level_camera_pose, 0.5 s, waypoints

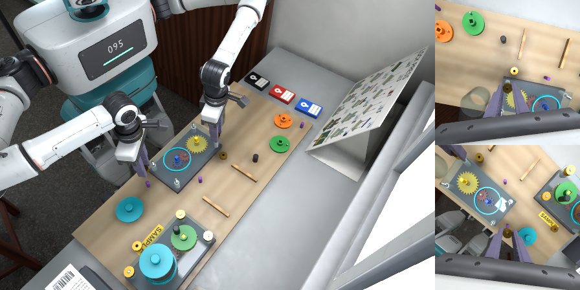R -212 783 458, 0 100 0, -10 0 -99, 26. L -3 817 605, 0 100 0, -31 0 -95, 24. Base. Camera 909, 0 82 57, 100 0 0
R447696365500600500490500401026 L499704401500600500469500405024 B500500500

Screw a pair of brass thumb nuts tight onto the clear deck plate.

R449702378500600500512500401013 L499705401500600500469500405013
